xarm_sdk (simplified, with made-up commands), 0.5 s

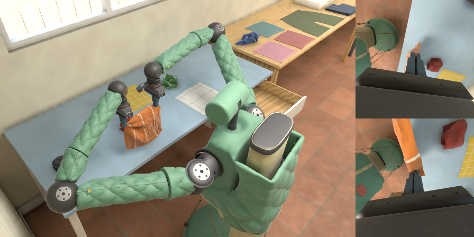R 505 30 1073, -1 -1 -100, 100 -8 -1, 1. L 522 246 1072, 0 -1 -100, 100 -5 0, 2. Base. Camera -353 895 2031, 48 -58 -66, -78 -63 -1
right.set_servo_cartesian([504.7, 30.2, 1073.4, -179.5, 0.6, 85.4])
right.set_gripper_position(11)
left.set_servo_cartesian([522.2, 246.3, 1072.0, -179.9, 0.4, 87.1])
left.set_gripper_position(17)
base.move(0.0, 0.0, 0.0)

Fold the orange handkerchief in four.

right.set_servo_cartesian([510.2, 92.2, 1101.2, -179.7, 0.4, 83.9])
right.set_gripper_position(0)
left.set_servo_cartesian([536.3, 312.2, 1101.3, -180.1, 0.0, 84.3])
left.set_gripper_position(42)
base.move(0.0, 0.1, 0.0)
